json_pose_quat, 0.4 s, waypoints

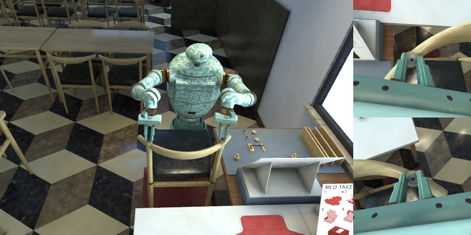R 741 -257 1086, 50 -2 -86, -3 -100 1, 20. L 707 120 1087, 50 -6 -86, -11 -99 0, 19. Base. Camera 1622 -142 1976, -76 2 -65, -2 100 5
{"right": {"position": [0.741, -0.257, 1.086], "rotation": [0.006, 0.965, -0.013, 0.262], "gripper": 0.020}, "left": {"position": [0.707, 0.120, 1.087], "rotation": [0.014, 0.964, -0.055, 0.261], "gripper": 0.019}, "base": [0.000, 0.000, 0.000]}

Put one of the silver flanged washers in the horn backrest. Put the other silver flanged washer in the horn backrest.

{"right": {"position": [0.742, -0.256, 1.081], "gripper": 0.000}, "left": {"position": [0.708, 0.120, 1.083], "gripper": 0.000}}
